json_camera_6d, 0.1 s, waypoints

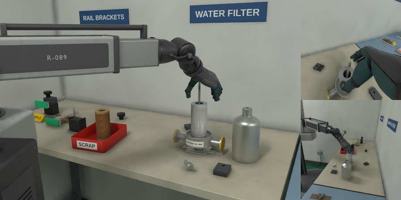R 184 -20 1093, -8 73 68, 98 -5 17, 79, tips 15 0 122, 21 94 122, 4 94 123, -12 94 120, -27 91 103. Camera 1286, -3 -97 -26
{"arm": {"position": [0.184, -0.020, 1.093], "rotation": [-0.156, -0.687, 0.710, 0.984, -0.047, 0.171], "gripper": 0.079, "thumb": [0.015, 0.000, 0.122], "index": [0.021, 0.094, 0.122], "middle": [0.004, 0.094, 0.123], "ring": [-0.012, 0.094, 0.120], "little": [-0.027, 0.091, 0.103]}}

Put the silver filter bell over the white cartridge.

{"arm": {"position": [0.219, -0.024, 1.074], "rotation": [-0.159, -0.687, 0.709, 0.983, -0.045, 0.176], "gripper": 0.093, "thumb": [0.015, -0.009, 0.122], "index": [0.021, 0.103, 0.119], "middle": [0.004, 0.104, 0.123], "ring": [-0.012, 0.104, 0.119], "little": [-0.028, 0.100, 0.100]}}
